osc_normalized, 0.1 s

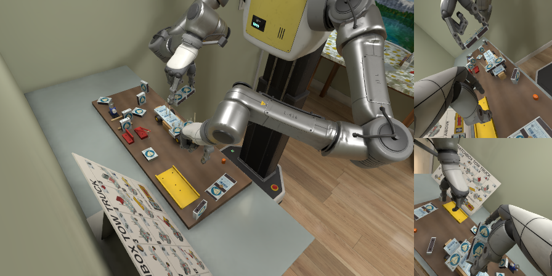R 495 -13 1079, 0 1 -100, 97 24 0, 68, tips 9 -8 134, 16 105 136, 7 48 68, -11 46 60. L 561 158 986, 0 0 -100, -7 100 0, 27, tips 14 -20 134, 17 -80 135, 7 -47 80, -11 -43 71. Base. Camera 879 525 1535, -49 -51 -70, -77 64 7

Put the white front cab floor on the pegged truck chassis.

[-0.004, 0.065, -0.117, -0.005, 0.001, -0.140, -0.03, 0.000, 0.000, 0.000, 0.000, 0.000, 0.000, 0.000, 0.000, 0.000, 0.000, 0.000, 0.000, 0.000, 0.000, 0.000, 0.000, 0.000, 0.000, 0.48, 0.000, 0.000, 0.000, 0.000, 0.000, 0.000, 0.000, 0.000, 0.000, 0.000, 0.000, 0.000, 0.000, 0.000, 0.000]
